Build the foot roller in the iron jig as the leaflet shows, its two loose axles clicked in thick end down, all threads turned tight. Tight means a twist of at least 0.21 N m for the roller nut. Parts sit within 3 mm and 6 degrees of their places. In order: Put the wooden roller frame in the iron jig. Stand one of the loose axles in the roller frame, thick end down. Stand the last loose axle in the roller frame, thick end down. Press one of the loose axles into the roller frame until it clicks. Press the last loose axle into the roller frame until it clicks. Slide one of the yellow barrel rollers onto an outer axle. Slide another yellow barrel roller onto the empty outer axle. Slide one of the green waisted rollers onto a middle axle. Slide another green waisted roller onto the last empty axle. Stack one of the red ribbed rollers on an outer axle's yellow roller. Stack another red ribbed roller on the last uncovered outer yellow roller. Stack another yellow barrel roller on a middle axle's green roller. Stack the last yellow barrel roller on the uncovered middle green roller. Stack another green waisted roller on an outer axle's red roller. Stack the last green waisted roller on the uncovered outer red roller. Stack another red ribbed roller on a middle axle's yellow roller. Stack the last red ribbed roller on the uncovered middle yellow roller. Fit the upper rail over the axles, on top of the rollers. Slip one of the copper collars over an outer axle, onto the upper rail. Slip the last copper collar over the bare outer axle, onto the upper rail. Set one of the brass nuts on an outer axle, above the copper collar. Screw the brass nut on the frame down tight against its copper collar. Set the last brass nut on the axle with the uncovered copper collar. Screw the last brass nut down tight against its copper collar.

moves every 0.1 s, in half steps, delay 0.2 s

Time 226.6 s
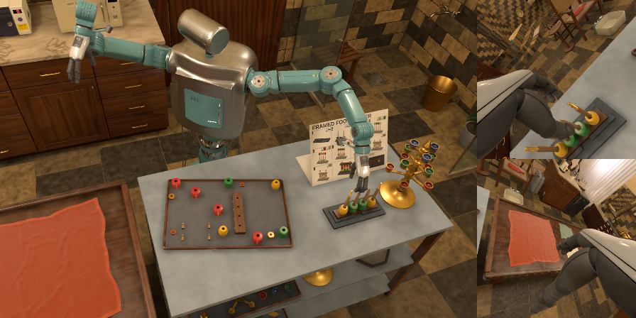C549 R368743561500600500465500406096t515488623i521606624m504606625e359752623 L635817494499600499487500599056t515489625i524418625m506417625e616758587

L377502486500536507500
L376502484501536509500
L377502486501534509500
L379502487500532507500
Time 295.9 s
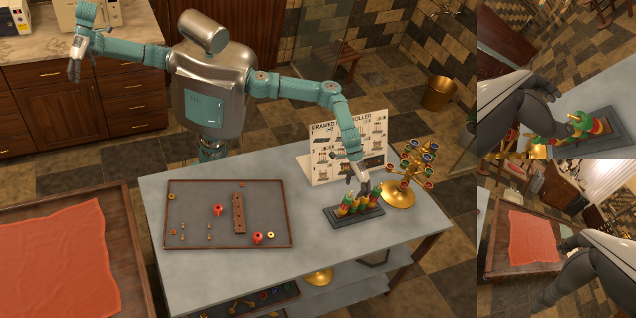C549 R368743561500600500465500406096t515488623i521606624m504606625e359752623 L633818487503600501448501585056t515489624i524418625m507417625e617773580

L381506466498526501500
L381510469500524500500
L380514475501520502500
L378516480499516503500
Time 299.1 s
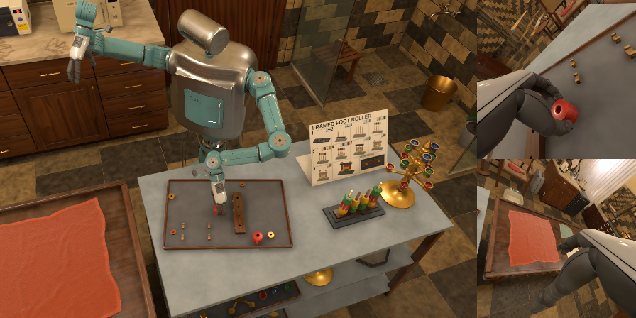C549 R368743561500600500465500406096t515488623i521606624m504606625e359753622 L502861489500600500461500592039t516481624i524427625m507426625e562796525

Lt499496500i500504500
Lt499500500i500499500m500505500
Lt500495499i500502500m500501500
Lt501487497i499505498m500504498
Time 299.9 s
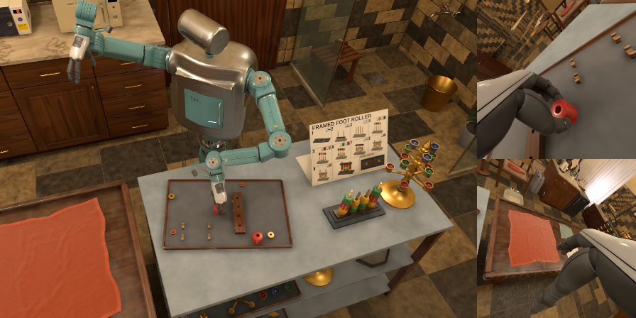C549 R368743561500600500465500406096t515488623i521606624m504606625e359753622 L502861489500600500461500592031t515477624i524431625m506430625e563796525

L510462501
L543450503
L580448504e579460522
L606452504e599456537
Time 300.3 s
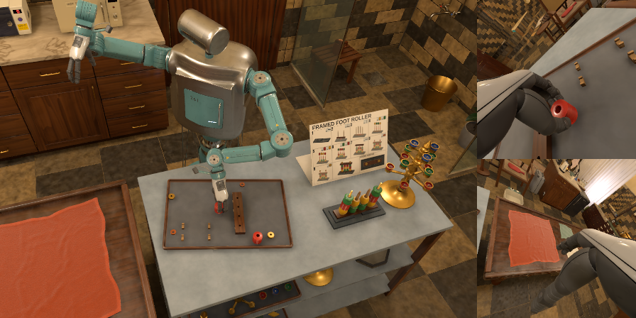C549 R368743560500600500465500406096t515488623i521606624m504606625e359753622 L506854489500600500461500592031t515477624i524431625m506431625e567793525

L616458504e604462551
L618462503e602466562
L616464504
L617462506
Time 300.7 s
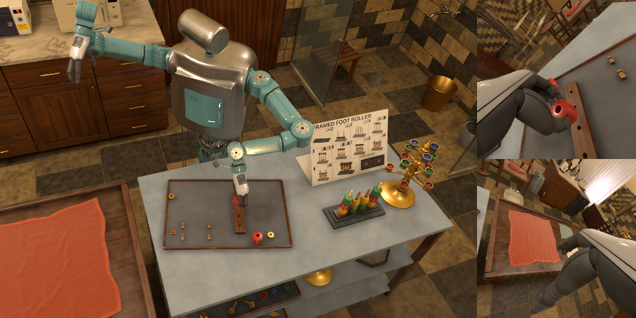C549 R368743561500600500465500406096t515488623i521606624m504606625e359753623 L530844490500600500462500592031t515477624i524431625m506431625e589784536

L620462506
L619462505500498500500
L619464505
L619462505
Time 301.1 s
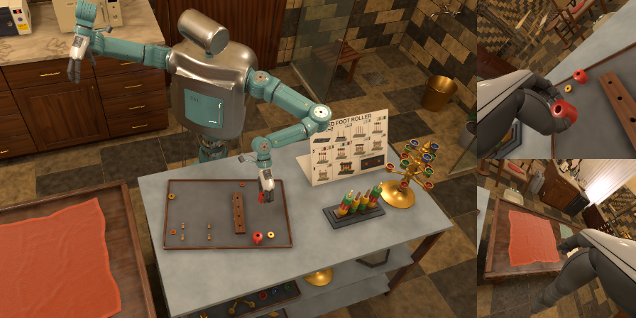C549 R368743561500600500465500406096t515488623i521606624m504606625e359752623 L555836491500600500461500592031t515477624i524431625m506431625e607778554

L619462505
L618462503
L618462503e522490577
L619462505e515498565
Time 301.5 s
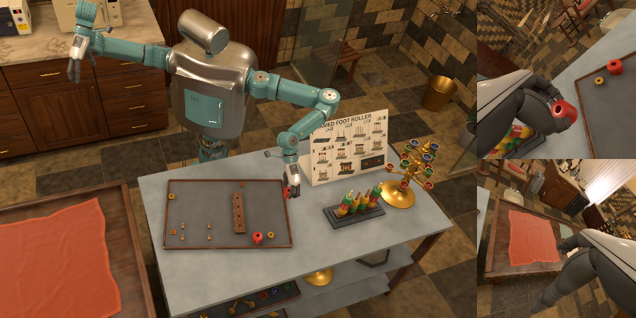C549 R368743561500600500465500406096t515488623i521606624m504606625e359752623 L580828492500600500461500592031t515477624i524431625m506431625e615773574

L619464505
L619464505
L617462506
L617462506
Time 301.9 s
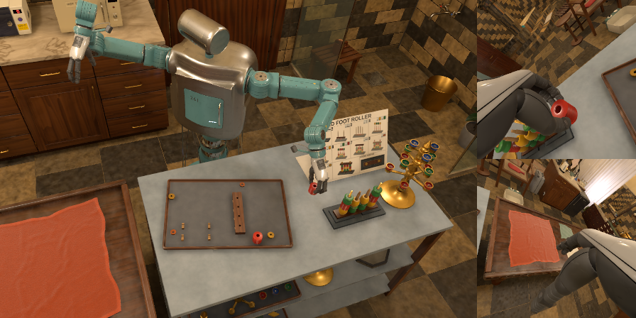C549 R368743561500600500465500406096t515488623i521606624m504606625e359753623 L606820493499600500461500592031t515477624i524431625m506431625e618772586

L619462505e501504509
L619464505e501508497
L616470504
L609494504
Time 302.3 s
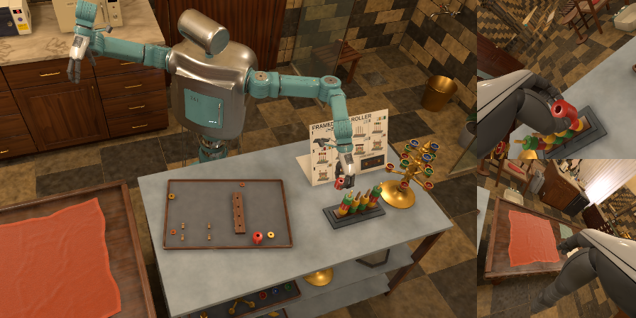C549 R368743561500600500465500406096t515488623i521606624m504606625e359752623 L632812494499600500461500592031t515477624i524431625m506431625e618772589

L596520503
L562538502
L526542502
L504528499
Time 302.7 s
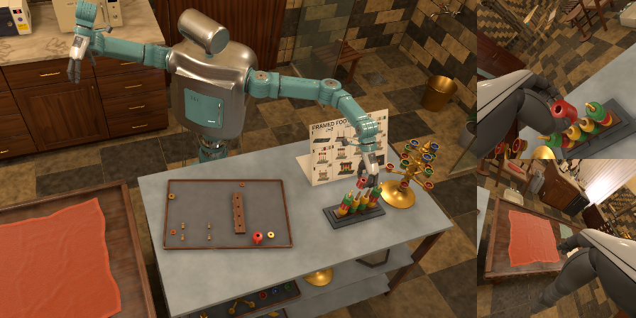C549 R368743560500600500465500406096t515488623i521606624m504606625e359752623 L651814495499600500461500592031t515477624i524431625m506431625e618773584

hold
hold
hold
L494508499498500501500
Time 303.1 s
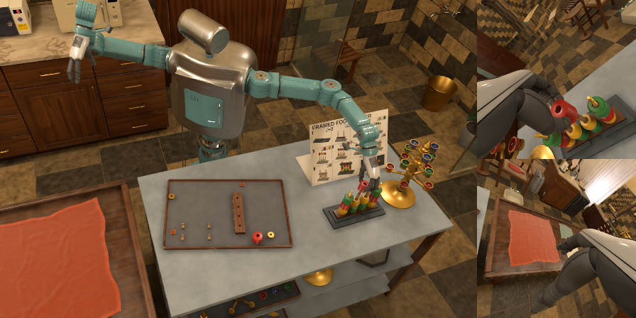C549 R368743561500600500465500406096t515488623i521606624m504606625e359752623 L652818495500600500461500592031t515477624i524431625m506431625e618773585

L492520498
L494528499498500501500
L499534498
L500548500
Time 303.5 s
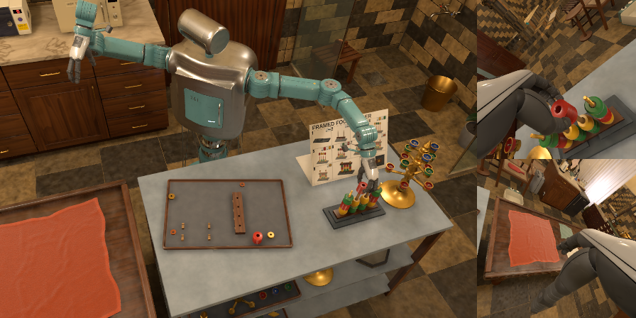C549 R368743561500600500465500406096t515488623i521606624m504606625e359752623 L650821494499600499461501592031t515477624i524431625m506431625e618773585

L500558500
L500552500
L500536500
L498518501
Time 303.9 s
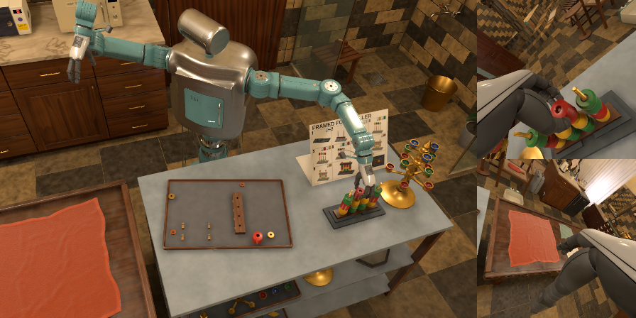C549 R368743560500600500465500406096t515488623i521606624m504606625e359752623 L650832494499600499461501592031t515477624i524431625m506431625e618774584

hold
L500500500i498511497m501509497
hold
Lt501486497i498508498m500507498
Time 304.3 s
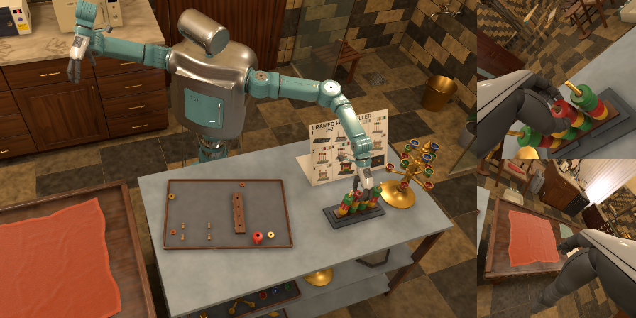C549 R368743561500600500465500406096t515488623i521606624m504606625e359752623 L650835494499600499461501592031t515477624i524431625m506431625e618774584

Lt500495499i500503499m499502499
L500498500t500501500i500499500m499500500
Lt500501500i501498500m500499500
Lt500501500i500498500m500498500
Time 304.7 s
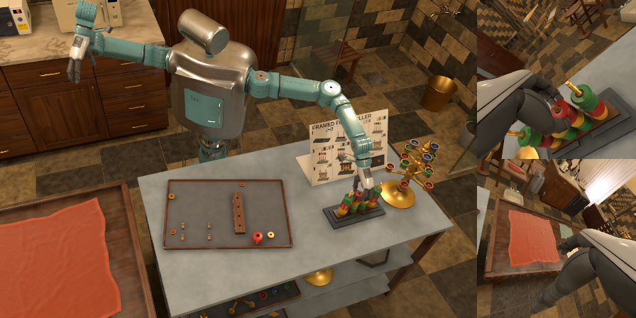C549 R368743561500600500465500406096t515488623i521606624m504606625e359752623 L650835494499600499461501592033t515478624i524431625m506430625e618774584

L500496500t500501500i500497500m500497500
L500492500t500505500i500494500m500494500
L500476500t500510500i500489500m500490500
L497456499t500509500i500491500e502504506
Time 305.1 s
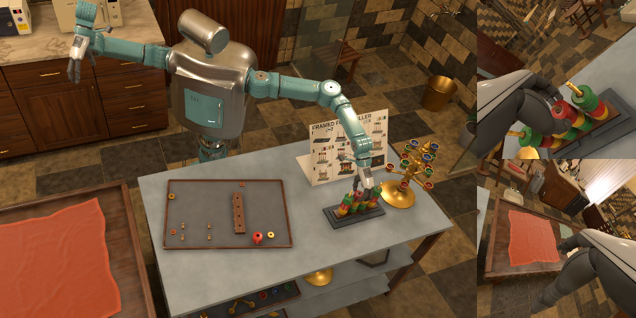C549 R368743561500600500465500406096t515488623i521606624m504606625e359752623 L650834494499600499461501592038t515480624i524427625m506427625e618774584

L481436493
L459430486t500502500
L426466472
L400510461m501499500
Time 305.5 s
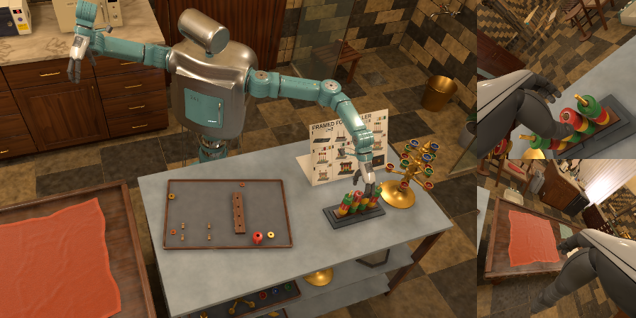C549 R368743561500600500465500406096t515488623i521606624m504606625e359752623 L646821493499600498461501592055t515489624i524418625m506418625e618773585

L385532457
L383536458
L383536458
L385536457
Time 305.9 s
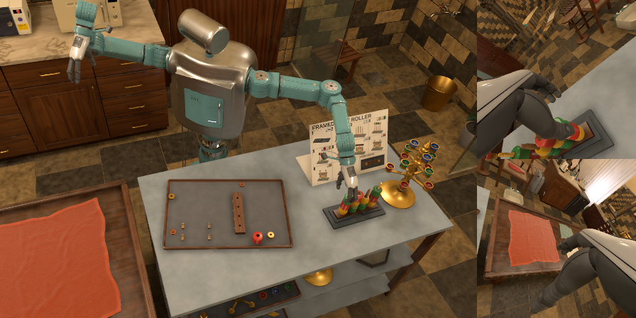C549 R368743561500600500465500406096t515488623i521606624m504606625e359752623 L623826484499600499461501592056t515489624i524418625m507417625e617773580

L385536457
L385534457502500499500
L383534458
L385534457
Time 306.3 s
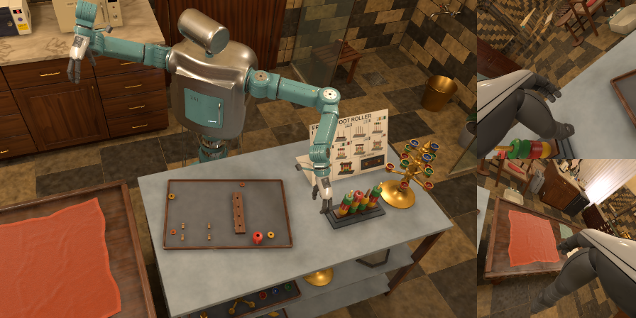C549 R368743561500600500465500406096t515488623i521606624m504606625e359752623 L595834474500600499461501592056t515489624i524418625m507417625e613774567

L385534457
L385534457
L385534457
L386534459e432518423
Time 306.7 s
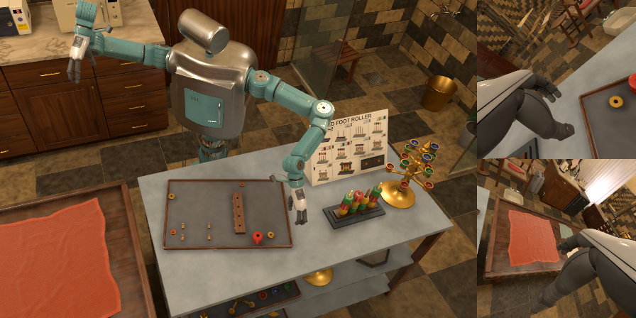C549 R368743561500600500465500406096t515488623i521606624m504606625e359752623 L573841466500600499461500592056t515489624i524418625m507417625e603779550

L386534459
L394534460500500500500
L427540474
L465540487
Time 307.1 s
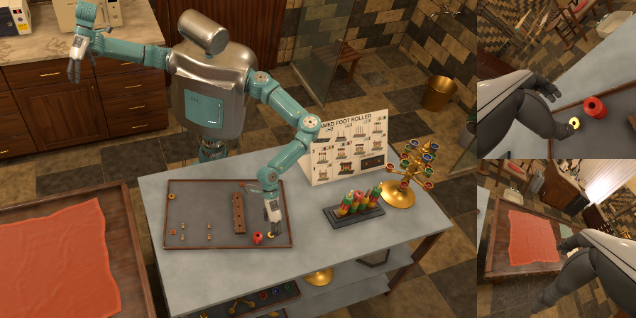C549 R368743560500600500465500406096t515488623i521606624m504606625e359753622 L547849456500600500461500592056t515489624i524418625m507417625e587784534

L489526498
L497508499
hold
hold
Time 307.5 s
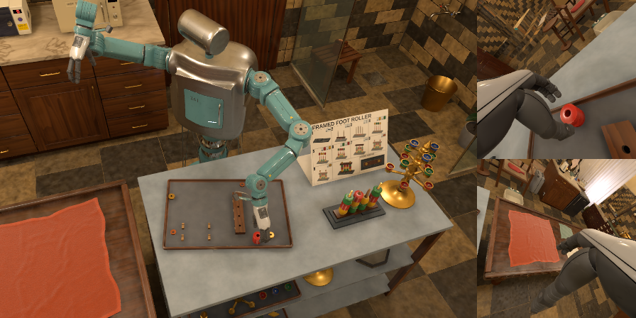C549 R368743561500600500465500406096t515488623i521606624m504606625e359753622 L544854455500600500461500592056t515489624i524418625m507417625e582786531

hold
hold
L502500499
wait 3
L500512500t500495500i500505500m500505500
L498526501
L497532502t500495500i500505500
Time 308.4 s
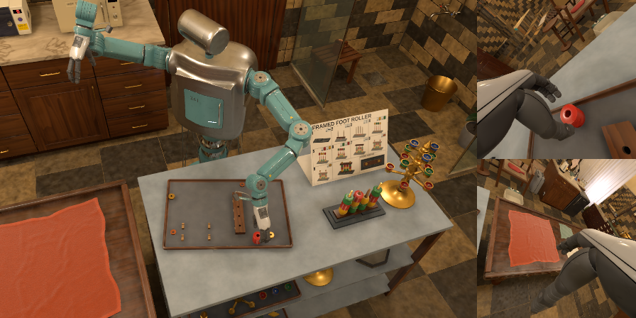C549 R368743561500600500465500406096t515488623i521606624m504606625e359753622 L544855455500600500461500592055t515488624i524419625m507418625e582787531

L497530499t500496500i500505500m500505500
L497520499t500496500i500505500m500505500
Lt500496500i500505500m500505500
Lt500496500i500505500m500505500
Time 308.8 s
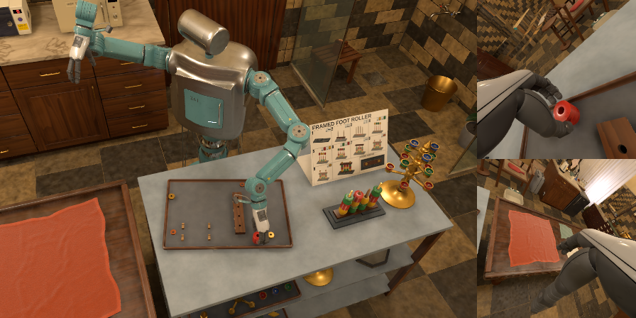C549 R368743561500600500465500406096t515488623i521606624m504606625e359753622 L544860455500600500461500592042t515482624i524426625m507425625e581789531

Lt500496500i500504500m500505500
Lt500496500i500504500m500505500
Lt500501500i500504500m500505500
Lt500499500i499500500m500501500
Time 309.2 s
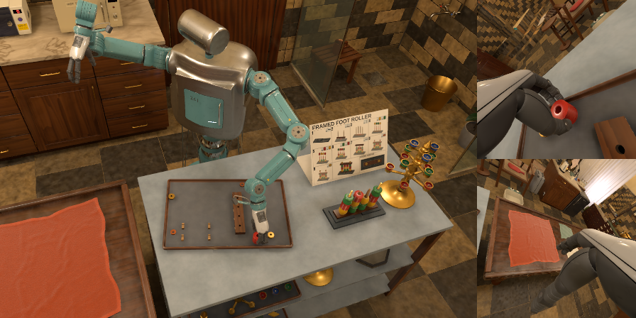C549 R368743561500600500465500406096t515488623i521606624m504606625e359753622 L544861455500600500461500592034t515479625i524430625m507430625e581789531

Lt500491498i499502499m500503498
Lt501482496i499505498m499505497
Lt502478495i499508498m499508497
L500496500t502481495i499509498m499509497
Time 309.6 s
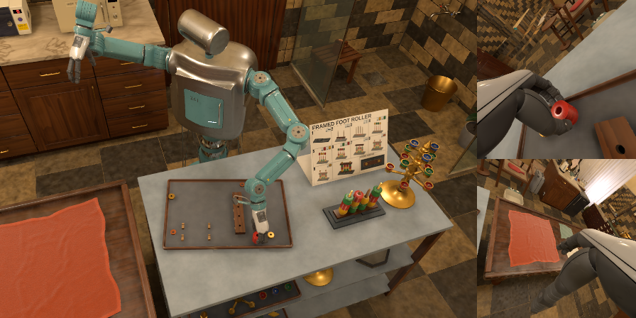C549 R368743561500600500465500406096t515488623i521606624m504606625e359753622 L544861455500600500461500592033t515479624i524431625m507431625e581789531

L503482501
L507462503t501482496i499510498m500510497
L529442512
L558428519
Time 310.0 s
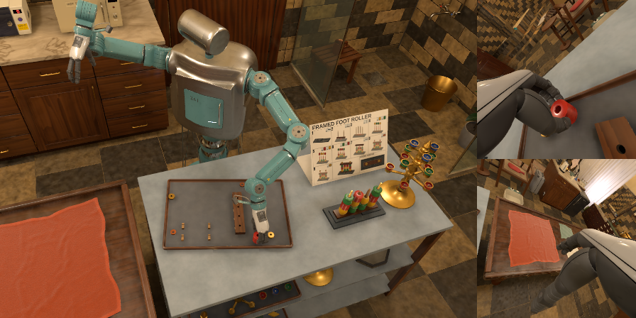C549 R368743560500600500465500406096t515488623i521606624m504606625e359753622 L544857456500600500461500592031t516476624i524431625m506431625e582788531

L579428529
L589432532
L593434534
L593434534
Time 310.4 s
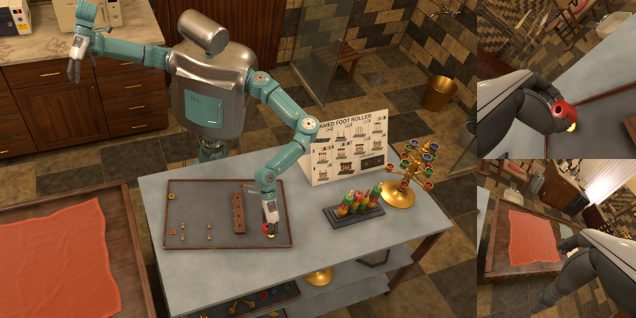C549 R368743561500600500465500406096t515488623i521606624m504606625e359753622 L557844460500600499461500592031t515477624i524432625m506431625e596781541

L593434534
L594434533
L595438535
L598444535
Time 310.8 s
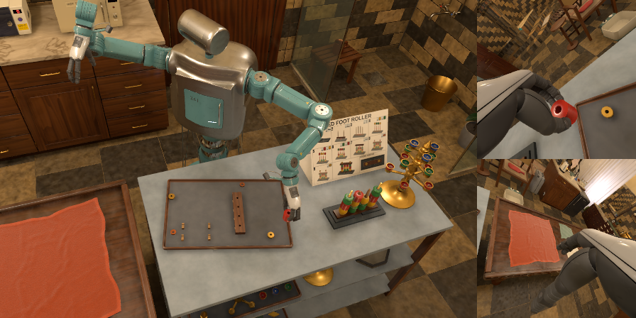C549 R368743561500600500465500406096t515488623i521606624m504606625e359753622 L577829468500600499461500592031t515477624i524432625m506431625e607776555

L601450536
L604454536
L605462538
L608470539e517500551
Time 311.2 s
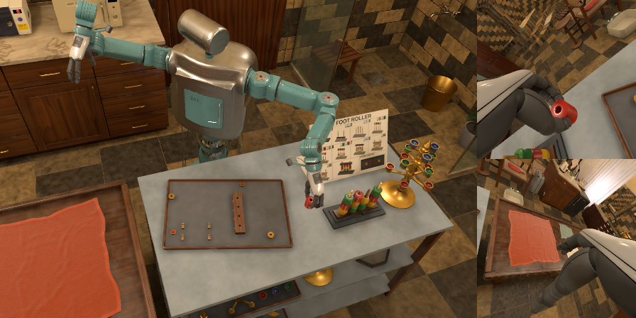C549 R368743561500600500465500406096t515488623i521606624m504606625e359753622 L599817475500600500461500592031t515477624i524432625m506431625e614774569

L610478539e513508549
L610486539
L612492541
L612496541
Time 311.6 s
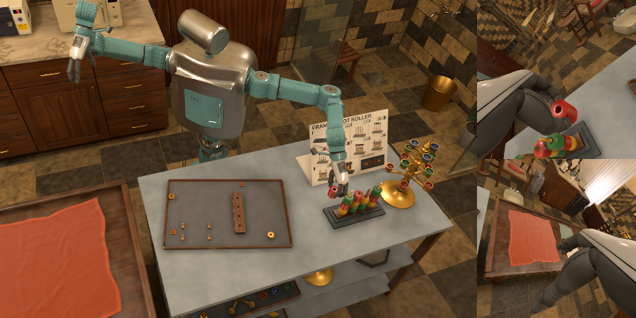C549 R368743561500600500465500406096t515488623i521606624m504606625e359752623 L622811484499600499461500592031t515477624i524432625m506431625e617774579

L612498541
L610502539
L608510539
L595520535
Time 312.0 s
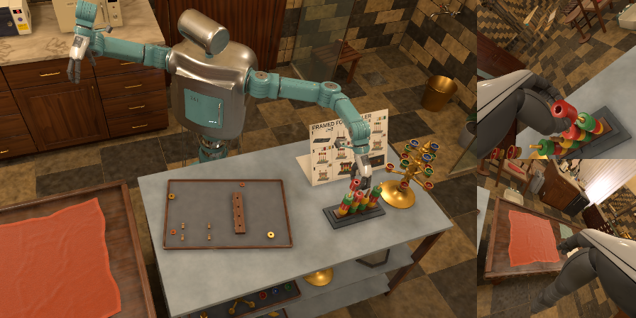C549 R368743561500600500465500406096t515488623i521606624m504606625e359753623 L649811493499600500461500592031t515477624i524432625m506431625e617774583

L560530522
L526536509
L507524503
Lt500481495m500508498
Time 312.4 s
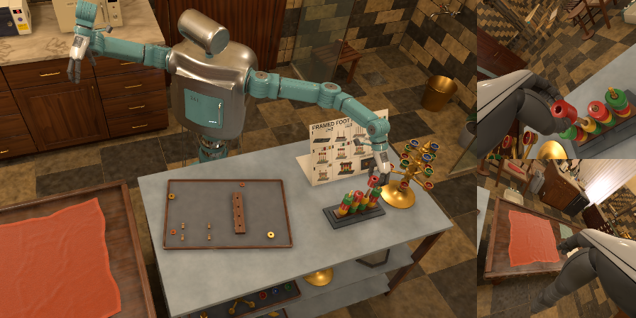C549 R368743561500600500465500406096t515488623i521606624m504606625e359753623 L663816498499600500461500592031t515477624i524432625m506431625e617775582

L500500500
hold
L499502498
L495510496
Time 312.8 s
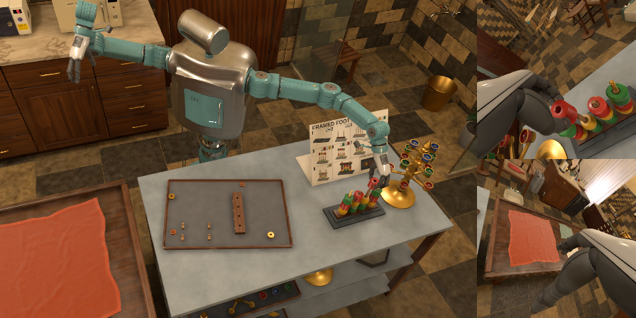C549 R368743561500600500465500406096t515488623i521606624m504606625e359752623 L663818499500600500461500592031t514477624i524432625m506431625e617775582

L492520496499500503500
L495528496
L498534497
L499548498
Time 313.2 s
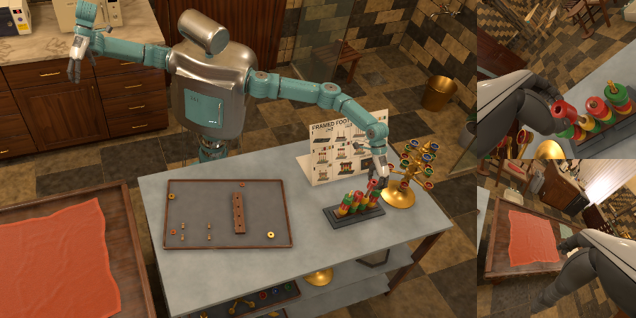C549 R368743561500600500465500406096t515488623i521606624m504606625e359752623 L662821498499600499461500592031t514477624i524432625m506430625e617776582

L498558501
L500552500
L500538500t503482496m500510497
L500520500
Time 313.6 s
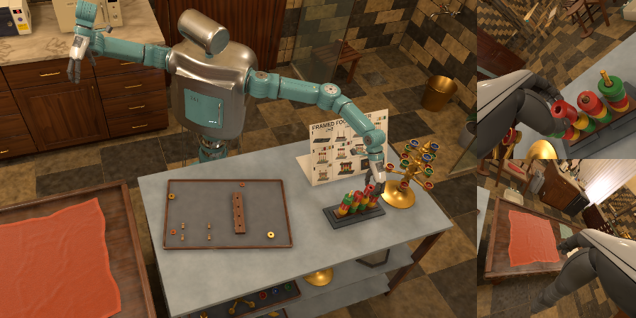C549 R368743561500600500465500406096t515488623i521606624m504606625e359752623 L662831498499600500461500592031t514477624i524432625m506430625e617777582

hold
hold
hold
Lt501490498i499504499m500505499
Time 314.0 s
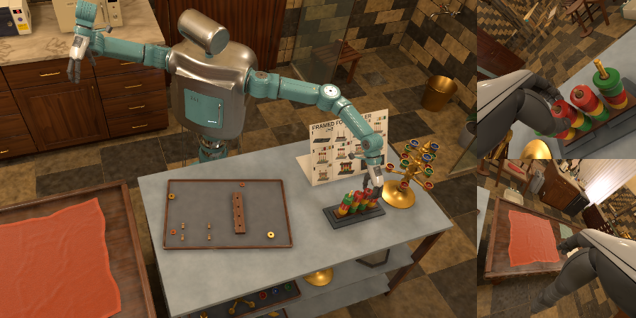C549 R368743561500600500465500406096t515488623i521606624m504606625e359752623 L662835498499600499461500592031t515477624i524432625m507431625e617777581

L500500500t499500500i500500501m500500501
Lt500501500i500499500m500499500
Lt500501500i500498500m500498500
L501498502t500502500i500498499m500498499
L500492500t500502500i500497500m500497500e501506502
L500474500t500508500i500491500m500491500
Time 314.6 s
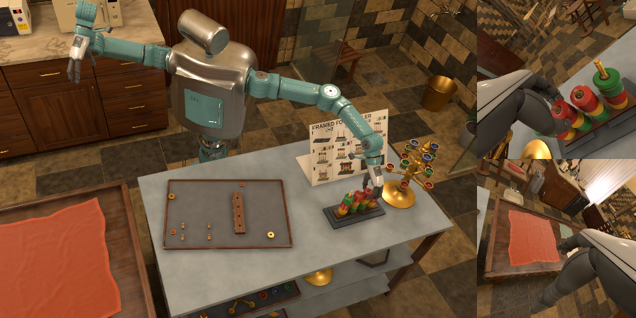C549 R368743561500600500465500406096t515488623i521606624m504606625e359753623 L662835498499600499461500592035t515479624i524430625m507429626e617777581

L497454499500502500500t500511500i500487500m500487500
L483428499500508500500
L462416497500516500500
L425442495500530500500
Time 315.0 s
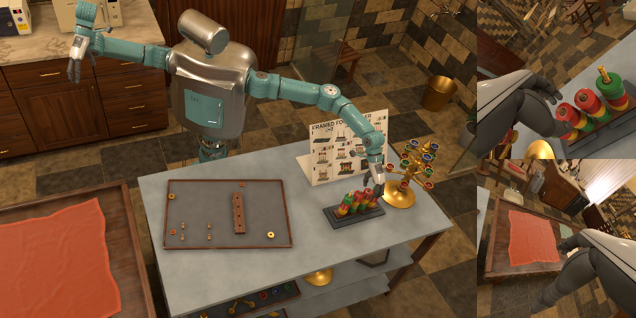C549 R368743561500600500465500406096t515488623i521606624m504606625e359753622 L661827498499600499462500592053t515488625i524420625m507419626e617777583

L389478492502544499500t501500500
L374498491500550500500e502510525
L371502490501552502500e501514512
L369502491501552502500
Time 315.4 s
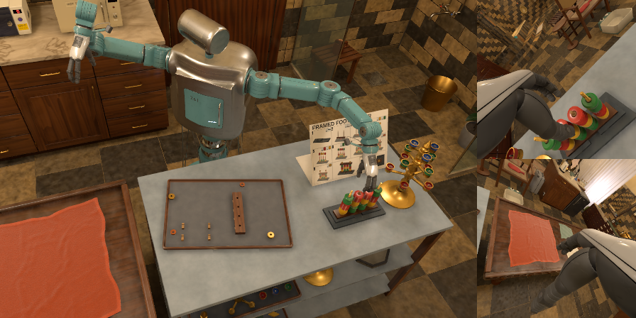C549 R368743561500600500465500406096t515488623i521606624m504606625e359753622 L643817496500600500486500599060t515491624i524416625m507415625e618776588

L368504490499552503500
L369512491501552502500
L370518489500554500500
L372524489498552501500
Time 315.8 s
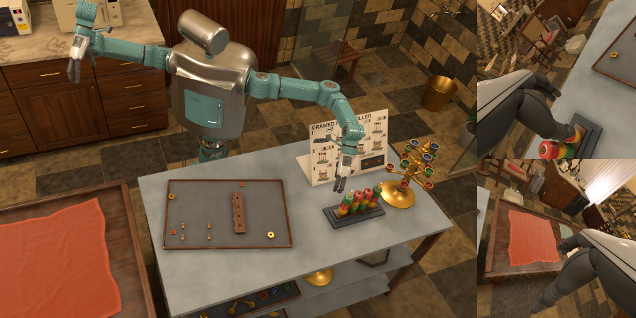C549 R368743561500600500465500406096t515488623i521606624m504606625e359753622 L616818495500600500524500597060t515491624i524416625m507415625e618777587

L374528491499550503500
L376534491501550502500
L378542490501550502500
L380548489500548500500
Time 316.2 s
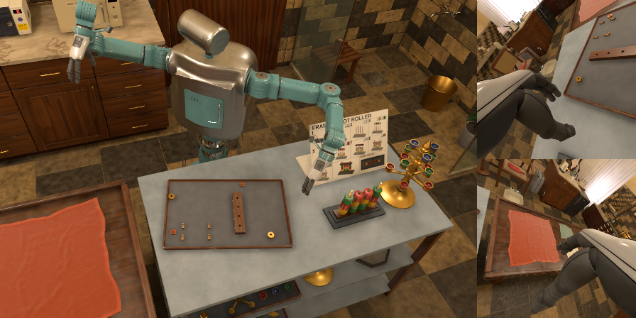C549 R368743561500600500465500406096t515488623i521606624m504606625e359753622 L588823493500600500559500581060t515491624i524416625m507415625e617777579

L382552492498546501500
L385556493498546501500
L386558492501544502500
L386558492500544500500e452502410
